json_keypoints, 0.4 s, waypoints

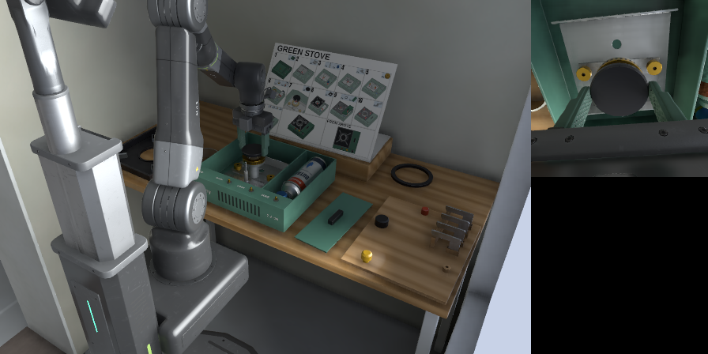R 452 43 118, -1 -1 -100, -3 -100 1, 71. Base. Camera -581 -654 829, 71 45 -55, 53 -85 -1
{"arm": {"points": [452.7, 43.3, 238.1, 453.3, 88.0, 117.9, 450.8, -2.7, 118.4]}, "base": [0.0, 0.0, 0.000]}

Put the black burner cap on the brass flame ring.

{"arm": {"points": [453.0, 43.7, 229.5, 453.5, 85.4, 109.3, 451.2, 0.7, 109.7]}}
